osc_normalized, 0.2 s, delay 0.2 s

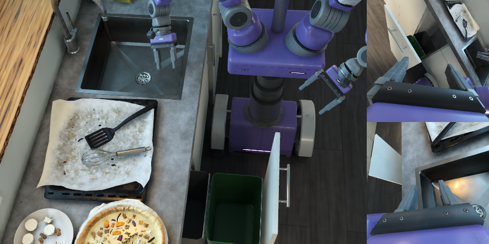R 202 -427 785, 68 16 -72, 1 -98 -21, 54. L 388 114 898, 33 -66 -68, -65 -68 35, 94. Camera 1238 -130 2164, -49 -12 -86, -13 99 -7

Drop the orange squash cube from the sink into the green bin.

[-0.024, -0.081, -0.286, -0.105, 0.100, 0.083, -0.09, 0.000, 0.000, 0.000, 0.000, 0.000, 0.000, -1.00]
